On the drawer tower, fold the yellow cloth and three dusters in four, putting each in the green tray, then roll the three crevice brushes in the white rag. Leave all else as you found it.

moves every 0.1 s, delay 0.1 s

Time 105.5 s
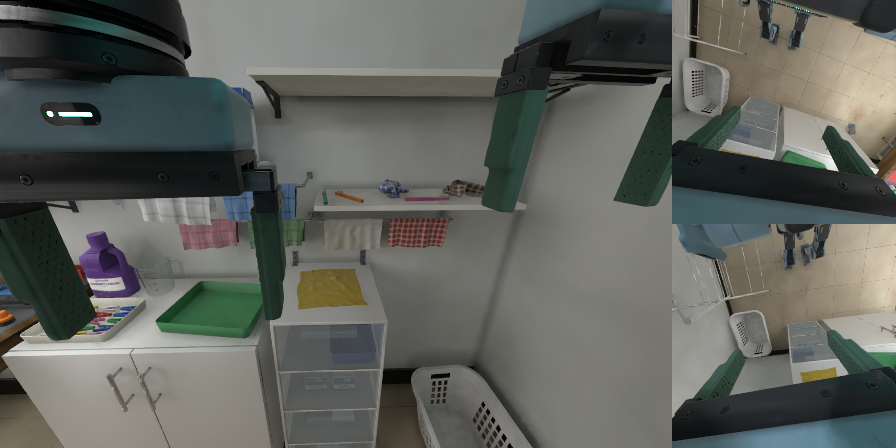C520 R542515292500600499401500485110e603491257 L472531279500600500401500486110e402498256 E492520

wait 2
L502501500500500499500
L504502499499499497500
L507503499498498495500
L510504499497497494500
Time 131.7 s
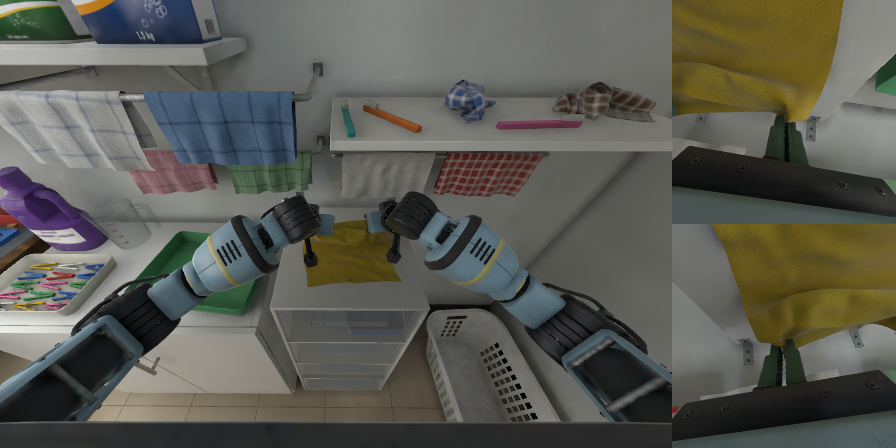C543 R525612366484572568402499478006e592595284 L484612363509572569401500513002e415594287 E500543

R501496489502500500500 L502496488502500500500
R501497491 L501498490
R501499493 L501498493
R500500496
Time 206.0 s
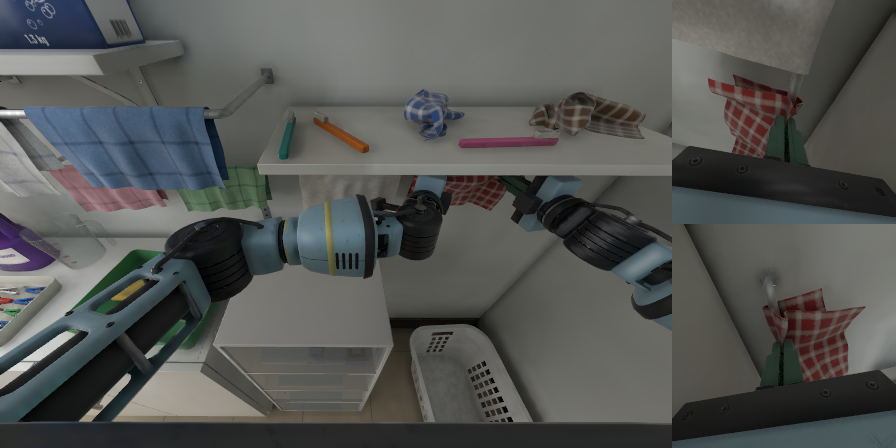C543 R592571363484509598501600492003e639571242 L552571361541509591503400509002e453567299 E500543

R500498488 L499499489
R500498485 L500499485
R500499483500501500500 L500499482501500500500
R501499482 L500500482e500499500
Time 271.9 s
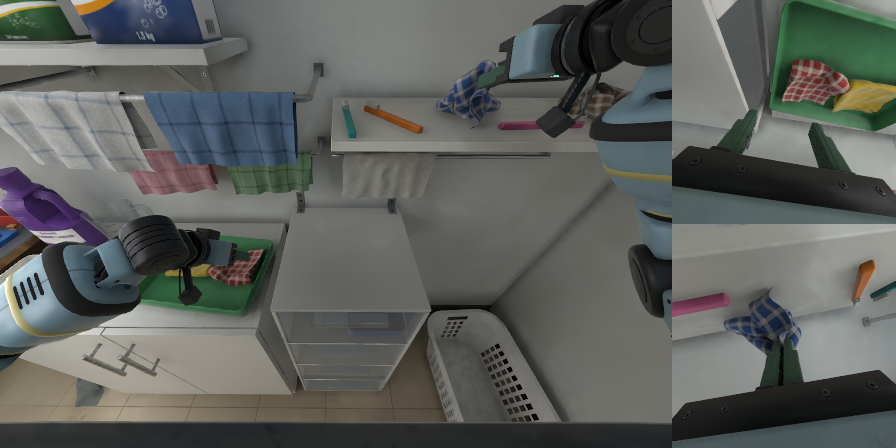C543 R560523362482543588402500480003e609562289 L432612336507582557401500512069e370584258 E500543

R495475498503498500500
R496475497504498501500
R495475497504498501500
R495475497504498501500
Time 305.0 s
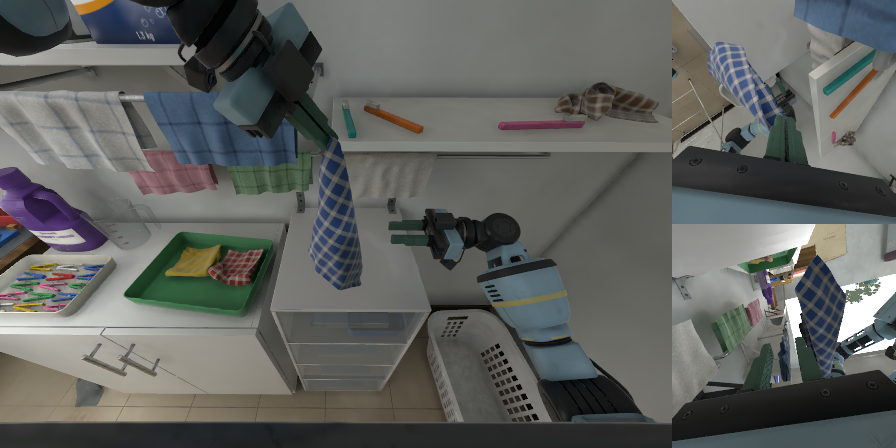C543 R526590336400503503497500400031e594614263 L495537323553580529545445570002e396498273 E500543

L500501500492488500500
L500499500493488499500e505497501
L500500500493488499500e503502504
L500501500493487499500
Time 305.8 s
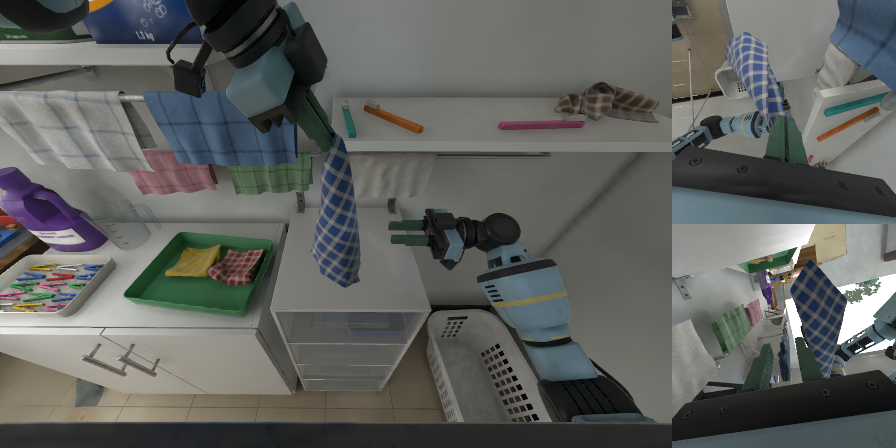C543 R526590336400503503497500400031e594613263 L495537323544585529513462592002e400496274 E500543

L500500500493487498500
L500499500493487498500
L500500500493488499500e506499502
L500500500494488499500e503503504
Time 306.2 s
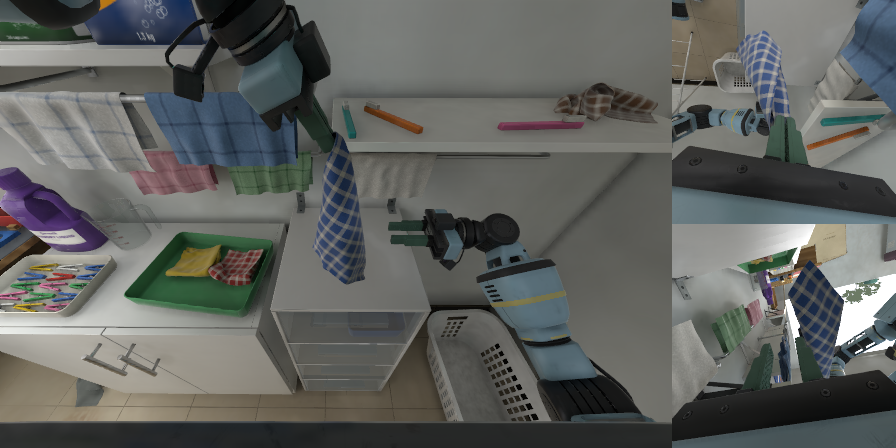C543 R526591336400503503497500400031e594614263 L495537323541587528495471596002e402495275 E500543

L500501500494487498500
L500500500493487498500
L500500500493488498500
L501500500493488499500
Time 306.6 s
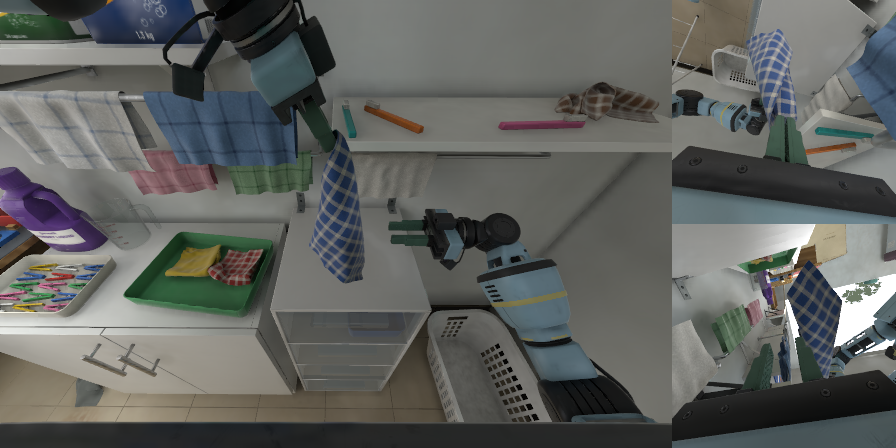C543 R526590336400503503497500400031e594613262 L495537323537589527476481595002e404495276 E500543

L500500500493487499500
L500500500493487498500
L500500500494488498500e502503504
L500500500495487498500
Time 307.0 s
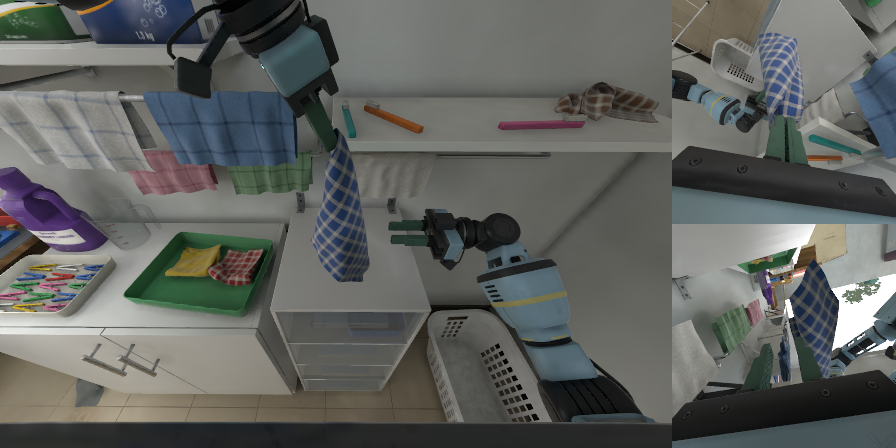C543 R526591336400503503497500400031e594614263 L495537323535590525458491590002e406494276 E500543

L500500500495487497500
L500500500495487497500
L500500500496487497500
L500500500496486497500e502499500
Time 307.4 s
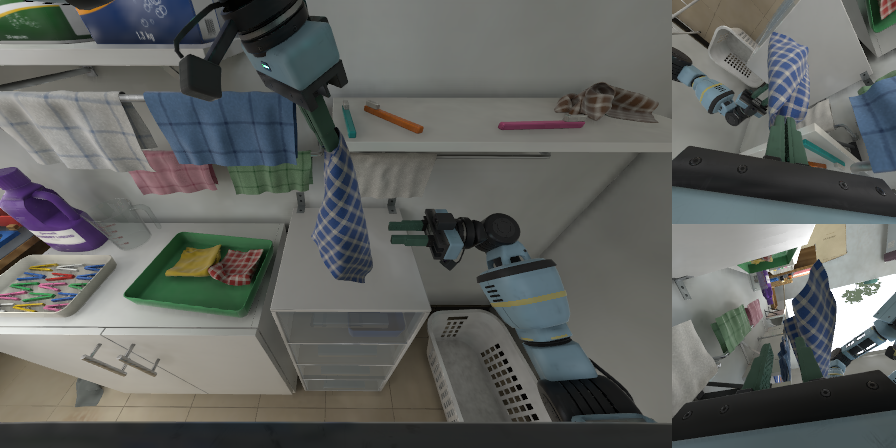C543 R526591336400503503497500400031e594614263 L495537323533591525441499581002e407494276 E500543

L500500499495486498500e501503503
L500500500495487498500
L500500500496487497500
L500499500496487497500
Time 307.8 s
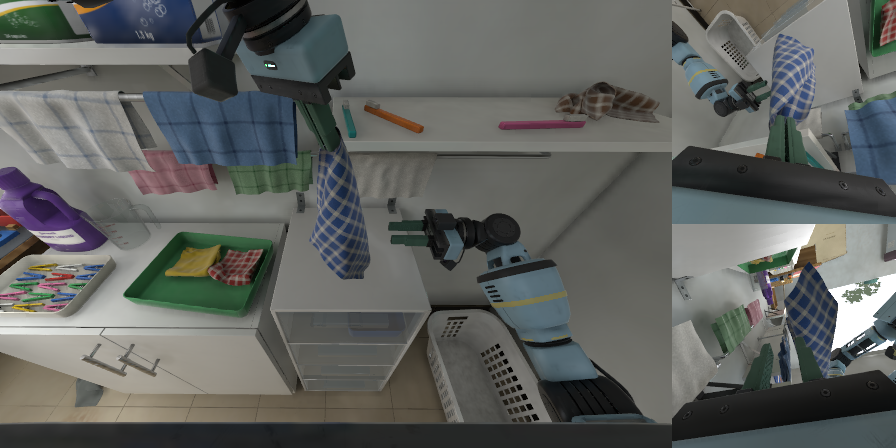C543 R526590335400503503497500400031e594614262 L495537323531591526426506567002e408494276 E500543

L500500500496486497500
L500500500495487497500e502500501
L500500500495487497500e500504504
L500500500496487497500
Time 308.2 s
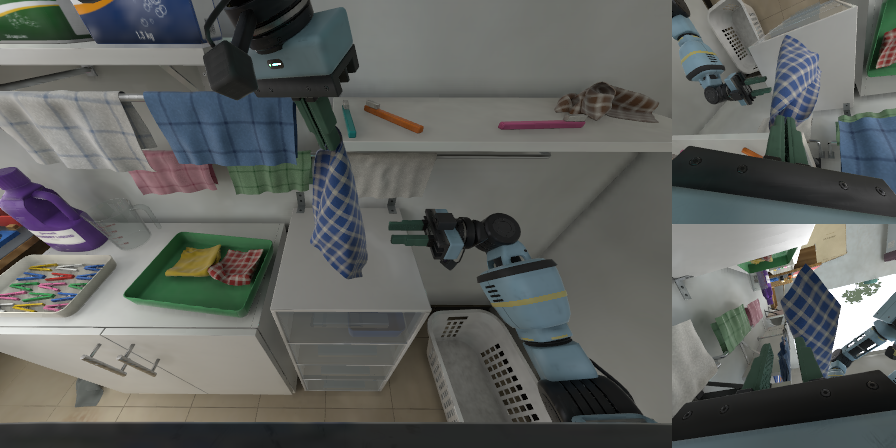C543 R526590336400503503497500400031e594613263 L495537323530592527415513550002e408493276 E500543

L500500500496486497500
L500500499496486497500
L500500500495487497500
L500500500495487497500e502501502
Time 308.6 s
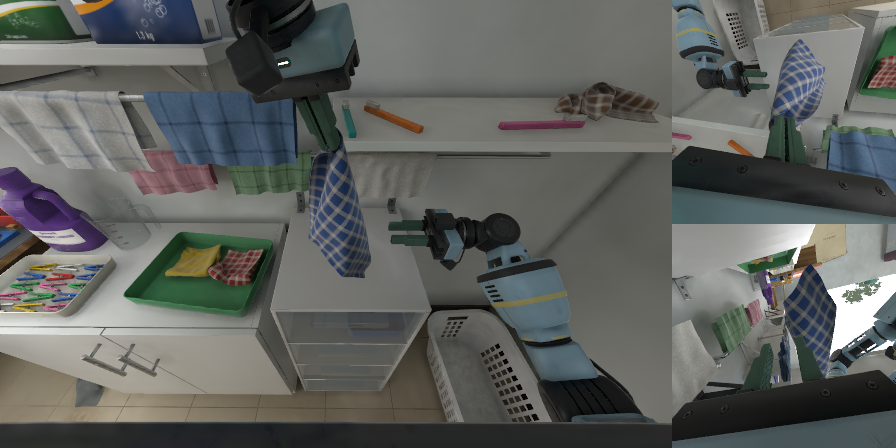C543 R526591336400503503497500400031e594614263 L495537323528592527407520531002e409493276 E500543

L500500501495487498500e501505505
L500500500496487498500
L500500500497488498500
L500499499498491498500
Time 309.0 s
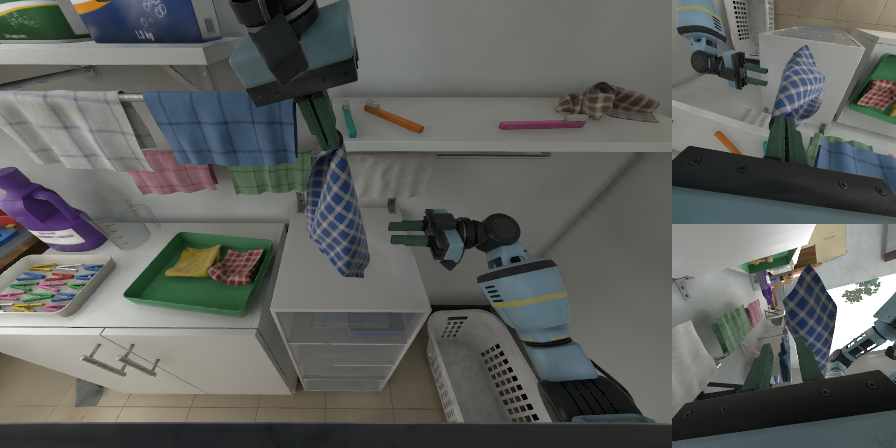C543 R526591335400503503497500400031e594614262 L495537323526593527404524511002e410494277 E500543

L500500500498494498500
L500500500498496499500
hold
L501500500500500500500
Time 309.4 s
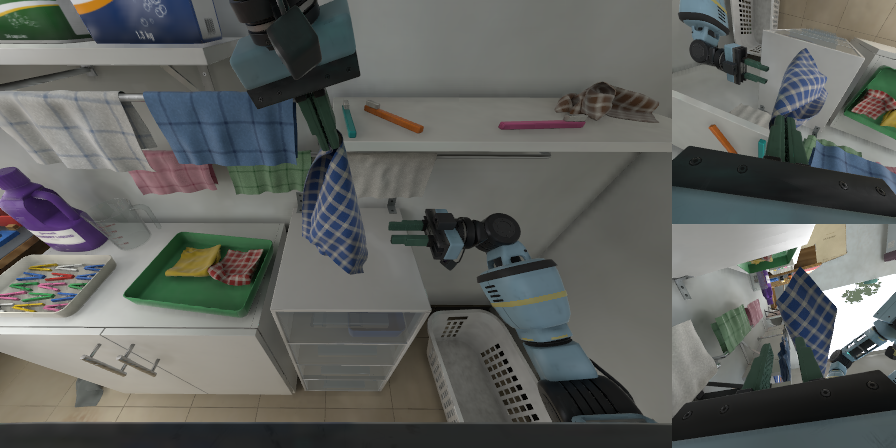C543 R526590336400503503497500400031e594613262 L495537323526593526404526502002e410493276 E500543

hold
hold
hold
hold
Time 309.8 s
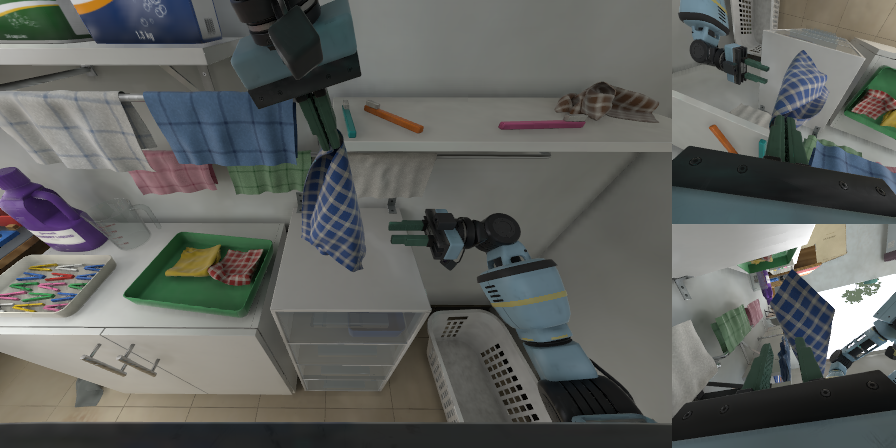C543 R526590336400503503497500400031e594614262 L495537323526593526404526503002e411493277 E500543

hold
hold
hold
hold
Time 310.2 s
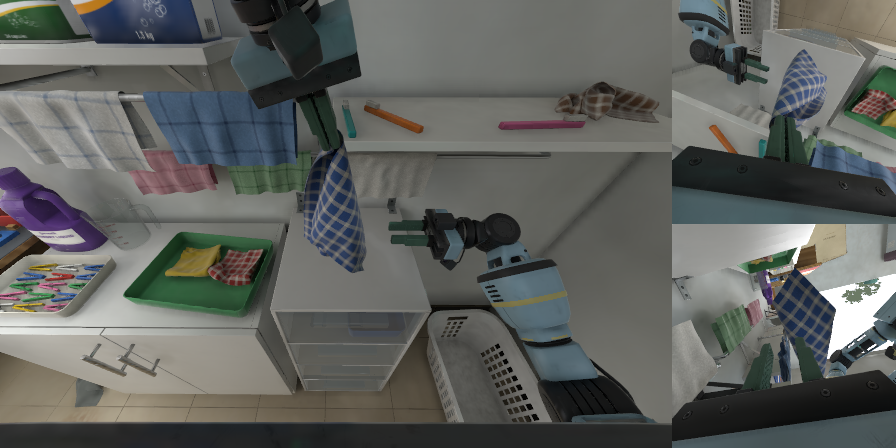C543 R526590336400503503497500400031e594614262 L495537323526593526404526503002e411493277 E500543

hold
hold
hold
hold
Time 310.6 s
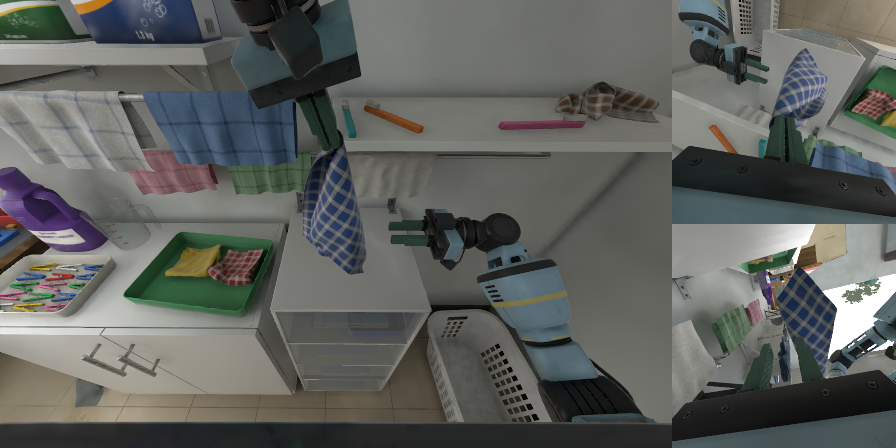C543 R526590336400503503497500400031e594614262 L495537323526593526404526503002e411493277 E500543

hold
hold
hold
hold
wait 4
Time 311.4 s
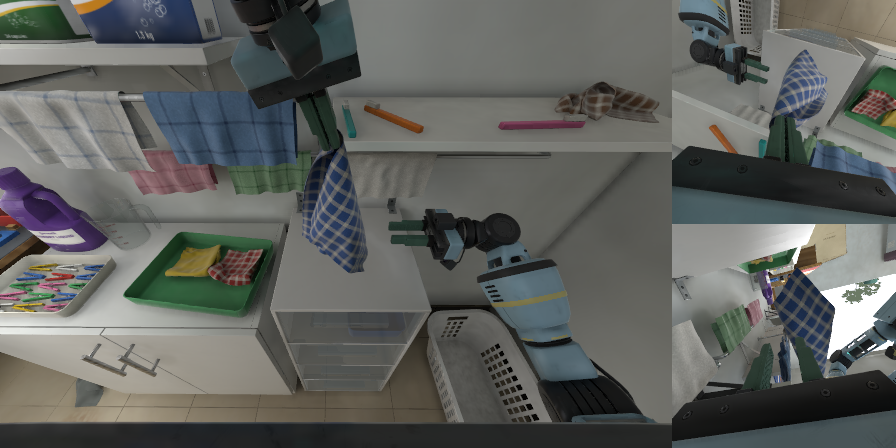C543 R526590336400503503497500400031e594614262 L495537323526593526404526503002e411493277 E500543

hold
hold
hold
hold
hold
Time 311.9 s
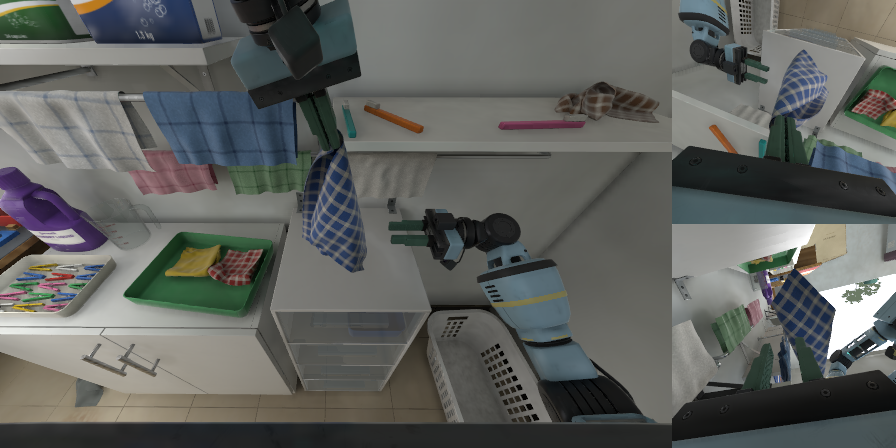C543 R526590336400503503497500400031e594614262 L495537323526593526404526503002e411493277 E500543

hold
hold
hold
hold
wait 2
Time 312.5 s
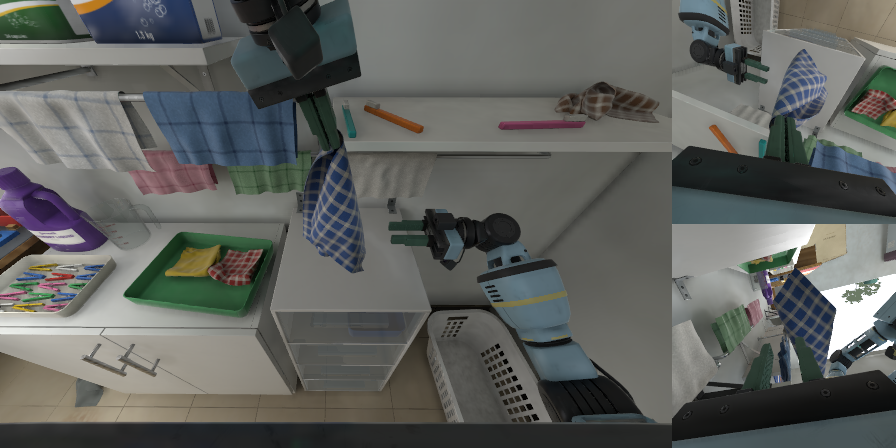C543 R526590336400503503497500400031e594614262 L495537323526593526404526503002e411493277 E500543

hold
hold
hold
hold
L499500500500497500500
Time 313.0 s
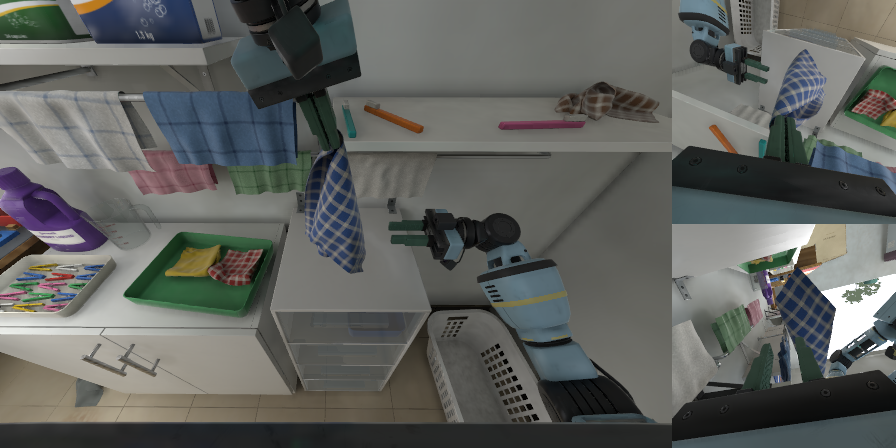C543 R526590336400503503497500400031e594614262 L495537323526593526404526503002e411493277 E500543

L499500500500494500500
L500500501500492500500e502500501
L500501501500489500500e504502504
L499501502500487500500
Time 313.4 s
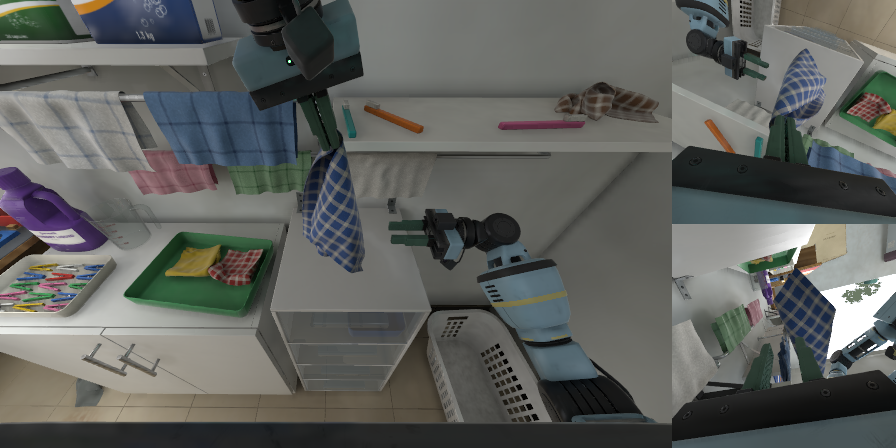C543 R526590336400503503497500400031e594614263 L495537323523593529404526494002e411492277 E500543

L499500502500486500500
L499499501500486500500e506498500
L500500501500486500500e506502504
L499501502500486500500
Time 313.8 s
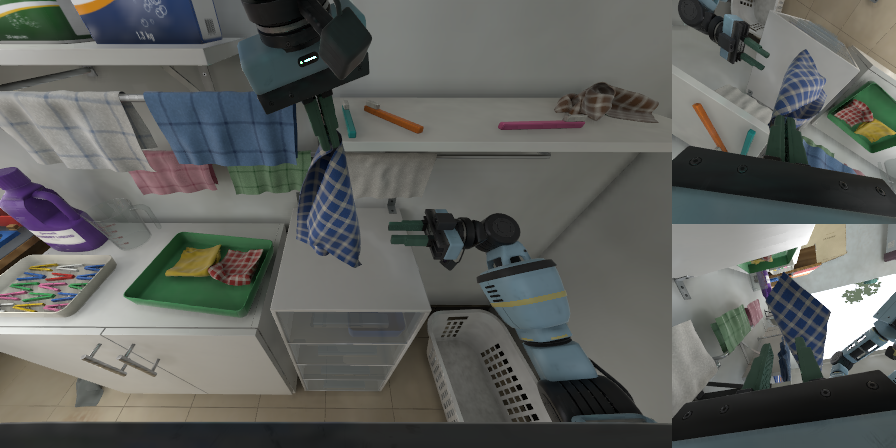C543 R526591336400503503497500400031e594613263 L495537324517593533407526474002e413492277 E500543

L499500502500486500500
L499500501499486500500e506499501
L500501500499487500500e507503505
L500501501500487500500
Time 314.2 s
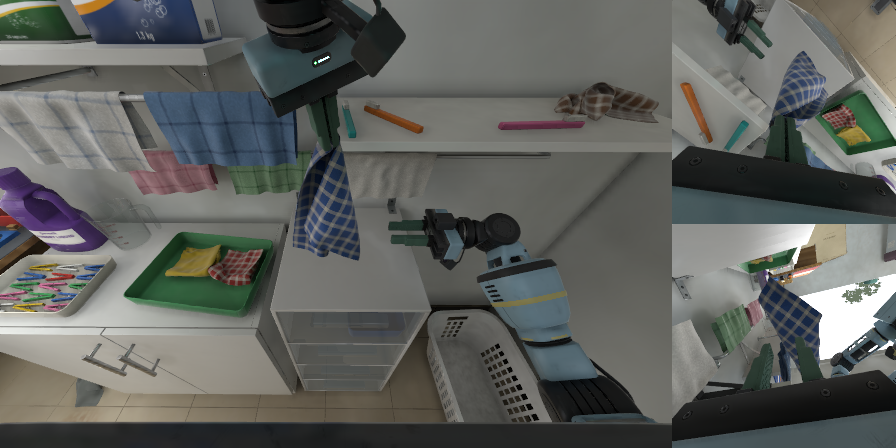C543 R526590336400503503497500400031e594614263 L494537324510593536414526455002e416491277 E500543

L499500502500486500500
L499499501500486500500
L500500501500486500500e509500502
L499500501500486500500e508504506
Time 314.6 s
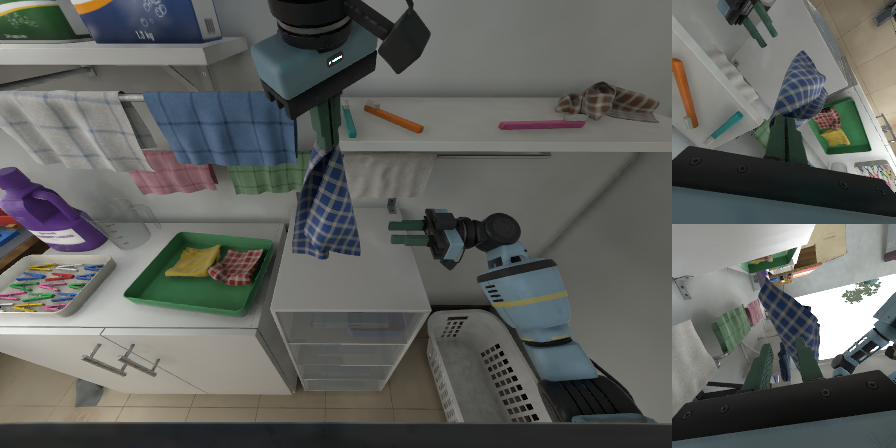C543 R526590336400503503497500400031e594613263 L494537325502593537425526439002e420490277 E500543

L499501501500486500500
L500500501500486500500
L500500500500486500500
L500499500500486500500
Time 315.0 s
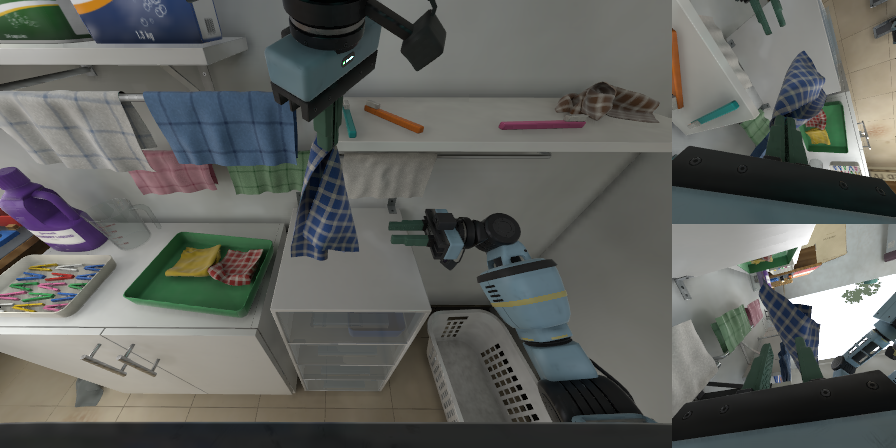C543 R526590336400503503497500400031e594613262 L494537325495593537440526425002e424491279 E500543

L499500501500486500500
L499500502500486500500
L499500501500486500500
L499500500500486500500
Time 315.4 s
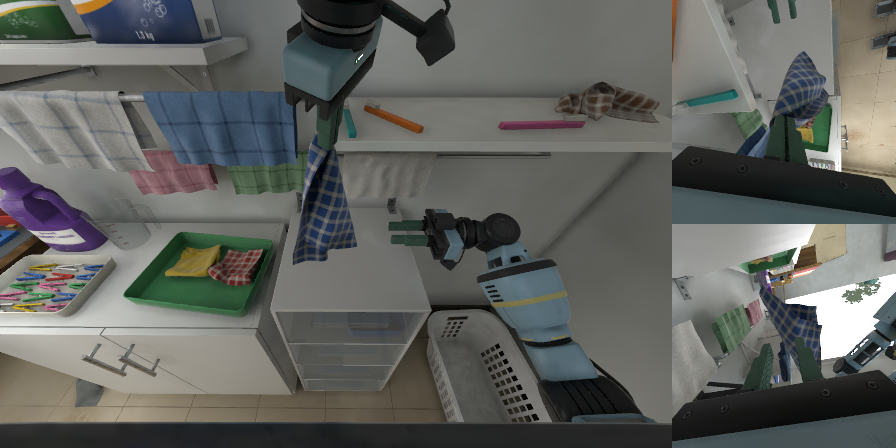C543 R526591336400503503497500400031e594613262 L493537326487593535457527414002e428490278 E500543

L500500501500487500500
L500500501500487500500
L500500501500486500500e511497497
L499500500499486500500
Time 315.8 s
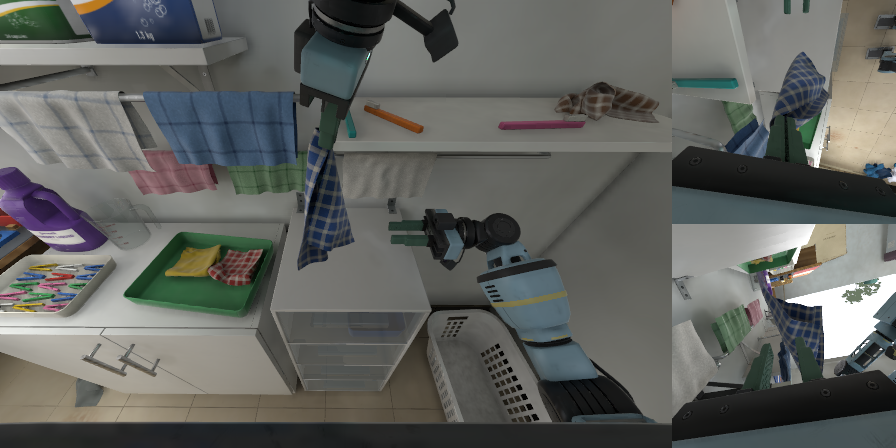C543 R526590336400503503497500400031e594614262 L493537326480593532475527407002e433489278 E500543

L499500500499486500500
L499501501500486500500
L499500501500486500500
L500500500500486500500
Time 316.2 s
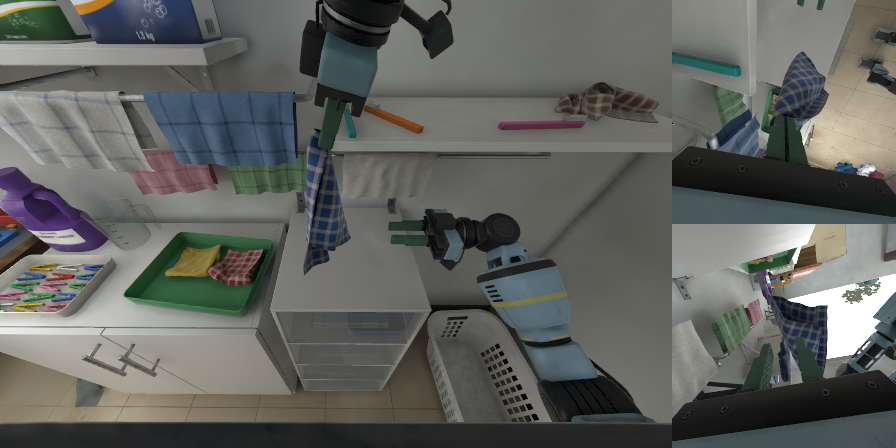C543 R526591336400503503497500400031e594614262 L493537326474593527495526404002e437489278 E500543

L500500500500486500500e512496495
L500500501500487500500
L500499501500489500500
L499501500500491500500
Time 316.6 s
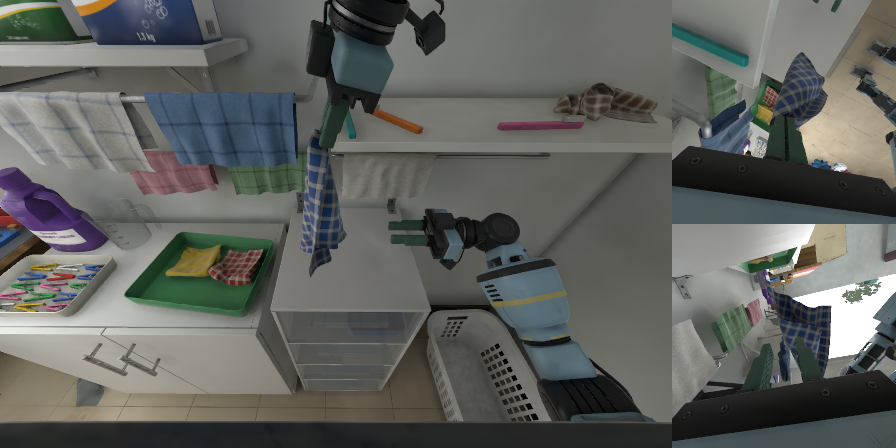C543 R526591336400503503497500400031e594614263 L493537327469593521514526405002e442488277 E500543

L499500500500493500500
L499499500500496500500
L500500500
hold
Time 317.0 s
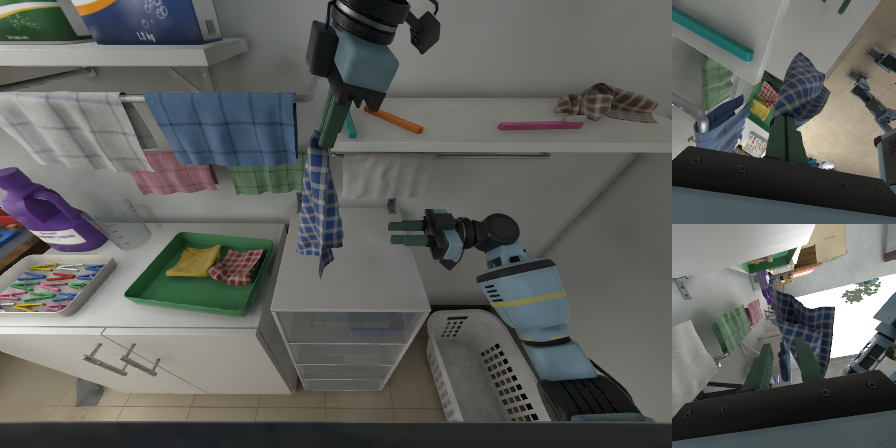C543 R526591336400503503497500400031e594614263 L492537327467593518522526406002e444489277 E500543

hold
hold
hold
hold
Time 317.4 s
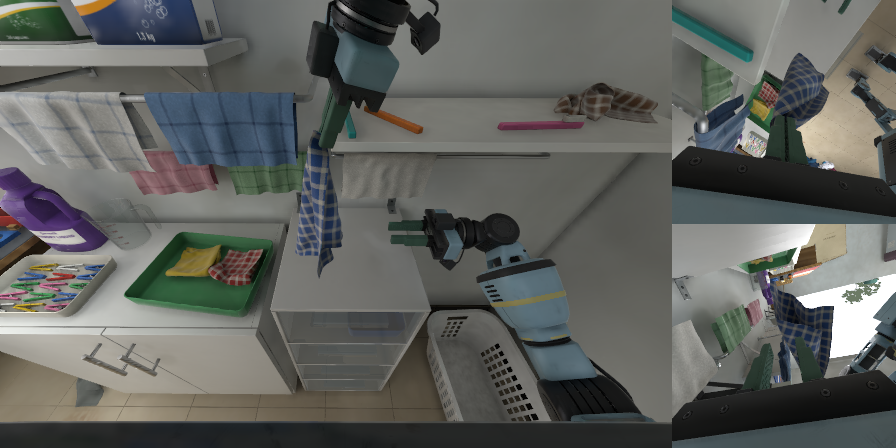C543 R526591336400503503497500400031e594614263 L493537327467593518522526406002e444489277 E500543

hold
hold
hold
hold
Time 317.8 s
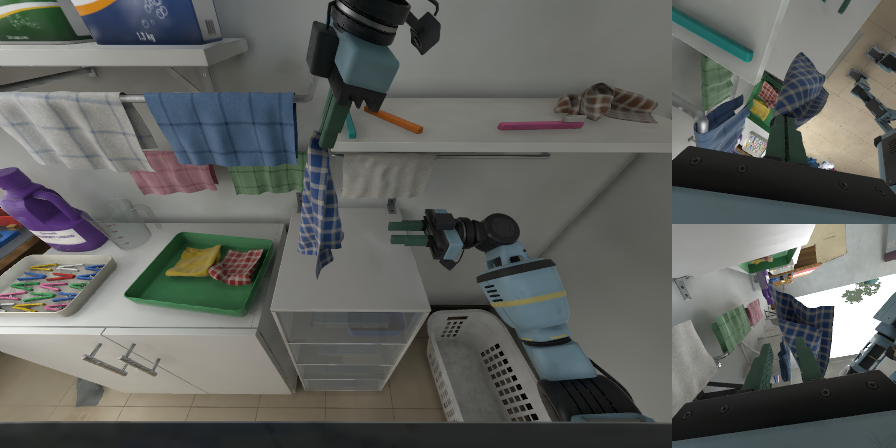C543 R526591336400503503497500400031e594614263 L493537327467593518522526406002e444489277 E500543

hold
hold
hold
hold
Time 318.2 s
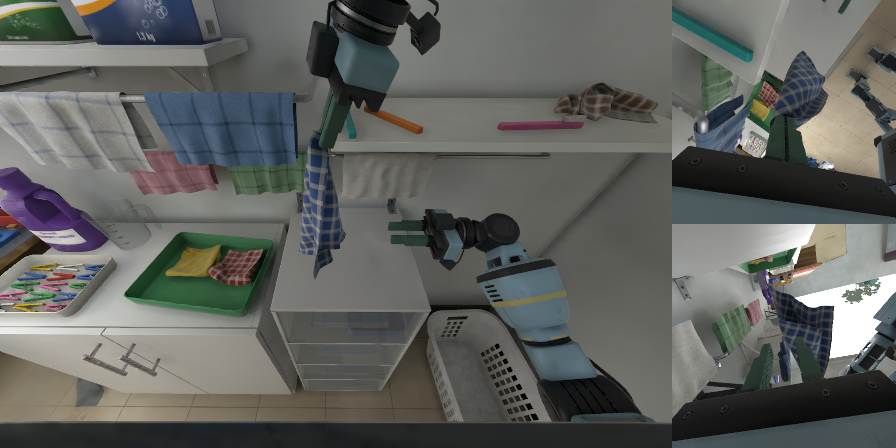C543 R526591336400503503497500400031e594614263 L493537327467593518522526406002e444489277 E500543

hold
R499501497500502501500 L501500501
R498501493501504502503 L503500503
R498502489501507503500 L505500504
R497502487501509503500 L506500504
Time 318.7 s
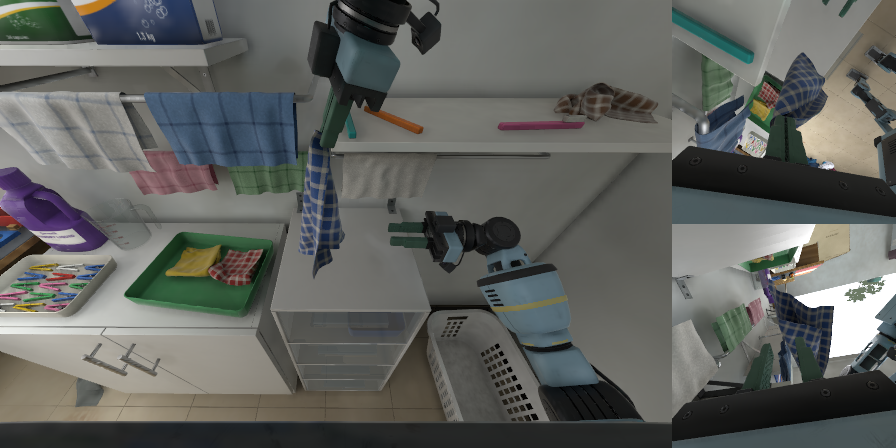C543 R526591334400502506494500400031e594615260 L493537327467593518522526406002e445489277 E500543

R495502485501510504500 L507500505
R494502484501511505500 L507500506
R493502484502512505500 L506500505
R492502485502511505504 L505500505
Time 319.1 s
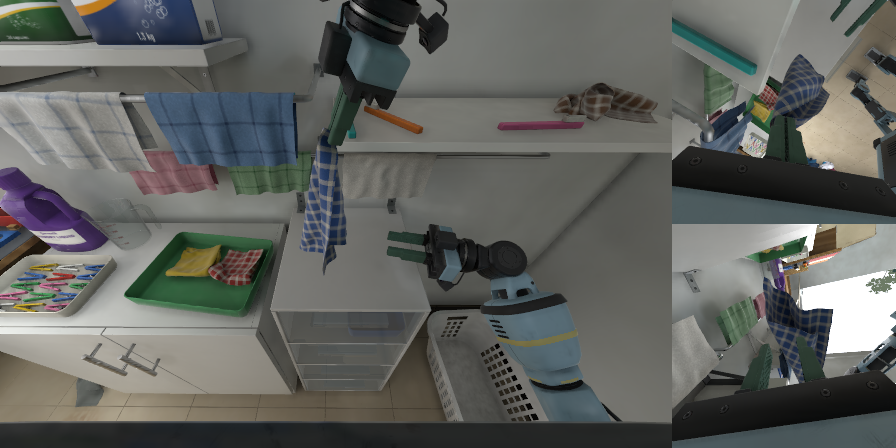C543 R524592328402496520480501402034e594621247 L496537329467593518522526406002e448491278 E500543

R492501486502511505500 L505500504
R492502487501511505500 L504500504
R491502487501511505500 L503500503
R491501488502511505503 L503500502
